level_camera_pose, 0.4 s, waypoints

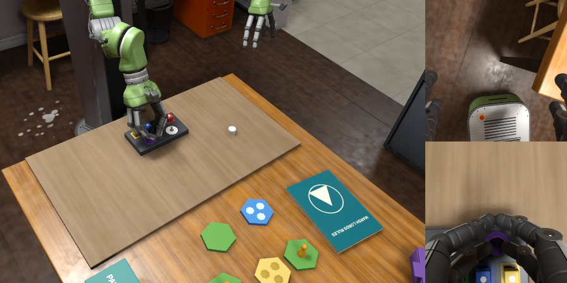R -108 763 766, 26 91 -34, -79 -1 -62, 0, tips 18 -7 146, 18 6 146, -18 13 146, -18 -12 146. L 222 733 1238, 8 97 -24, -54 -16 -83, 126, tips 18 74 147, 18 -74 147, -18 -74 147, -18 74 147. Camera 832, 5 71 70, 100 -7 0
R473691441526591466421499438000t500500500i500500500m500500500r500500500 L555683560508597476446484417126t500500500i500500500m500500500r500500500

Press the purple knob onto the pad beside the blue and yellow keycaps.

R473687442526591467421500438000t500502499i500497498m500492498r500507498 L555683559508597476446485417126
